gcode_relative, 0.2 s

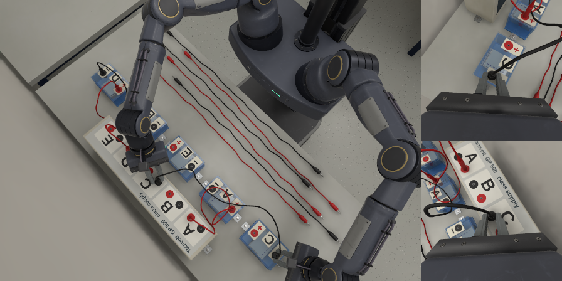R 682 21 129, 22 46 -86, 91 -42 0, 18. L 569 440 75, 21 -46 -86, -91 -42 1, 18. Base. Camera 690 268 1131, -20 -21 -96, -73 68 0

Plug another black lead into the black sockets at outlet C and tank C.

T1 G91 G1 X-0.2 Y0.4 Z0.9 A0.0 B0.0 C0.0 S23.3
T2 G91 G1 X0.0 Y0.0 Z0.0 A0.0 B0.0 C0.0 S22.9
